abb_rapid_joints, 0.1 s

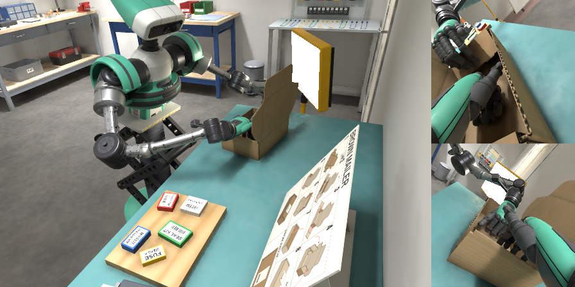R joints 60 44 -44 94 113 -63 -59, 528 -65 51, 6 47 -88, 6 88 47, 0, tips 55 104 74, 22 60 126, 4 66 126, -13 57 121, -32 50 105. L joints 59 31 -43 90 87 -80 -53, 522 58 -15, 2 -12 -99, 4 99 -12, 0, tips 57 -103 75, 19 -31 84, 5 -32 88, -9 -31 85, -23 -32 79. Torso joints 188. Base. Camera 972 -897 616, -48 70 -53, 84 54 -5
T_ROB_R: MoveAbsJ [59.7,44.0,-44.3,93.6,113.3,-63.0,-58.5], vmax, fine, tool0;
T_ROB_R: g_MoveTo 0.0;
T_ROB_R: Set_thumb [55.4,104.1,73.9];
T_ROB_R: Set_index [22.3,60.2,125.8];
T_ROB_R: Set_middle [3.7,65.6,126.1];
T_ROB_R: Set_ring [-13.0,57.4,120.9];
T_ROB_R: Set_little [-31.7,50.4,105.4];
T_ROB_L: MoveAbsJ [59.1,31.4,-42.5,89.7,87.3,-80.3,-53.0], vmax, fine, tool0;
T_ROB_L: g_MoveTo 0.0;
T_ROB_L: Set_thumb [56.9,-103.2,74.6];
T_ROB_L: Set_index [18.7,-30.7,83.7];
T_ROB_L: Set_middle [4.5,-31.9,88.0];
T_ROB_L: Set_ring [-9.1,-30.6,85.2];
T_ROB_L: Set_little [-23.2,-31.7,79.0];
Set_torso [187.6];
Set_base [0.0,0.0,0.0];

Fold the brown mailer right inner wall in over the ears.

T_ROB_R: MoveAbsJ [59.0,43.5,-44.8,93.0,112.7,-62.5,-58.7], vmax, fine, tool0;
T_ROB_R: Set_index [21.5,54.4,124.4];
T_ROB_R: Set_middle [3.7,65.6,126.2];
T_ROB_R: Set_ring [-12.0,49.4,117.9];
T_ROB_R: Set_little [-31.0,52.9,107.1];
T_ROB_L: MoveAbsJ [58.3,31.0,-43.1,87.9,87.2,-80.2,-54.1], vmax, fine, tool0;
T_ROB_L: Set_thumb [56.5,-103.1,75.2];
T_ROB_L: Set_index [20.7,-37.7,89.7];
T_ROB_L: Set_middle [4.5,-39.9,100.0];
T_ROB_L: Set_ring [-9.2,-31.3,86.9];
T_ROB_L: Set_little [-22.5,-31.9,79.4];
Set_torso [186.4];
Set_base [0.1,0.0,0.0];
